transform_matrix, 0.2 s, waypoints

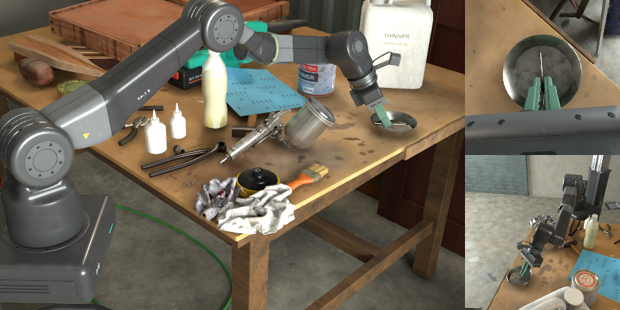R 805 412 25, 51 1 -86, 2 -100 0, 5. Camera 446 -974 718, -2 87 -50, 100 2 0
matrix: 0.859 0.017 0.511 0.805 0.014 -1.000 0.009 0.412 0.511 0.000 -0.860 0.025; gripper: 0.005

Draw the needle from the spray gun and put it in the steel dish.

matrix: 0.859 0.017 0.512 0.805 0.014 -1.000 0.009 0.412 0.512 -0.001 -0.859 0.021; gripper: 0.000
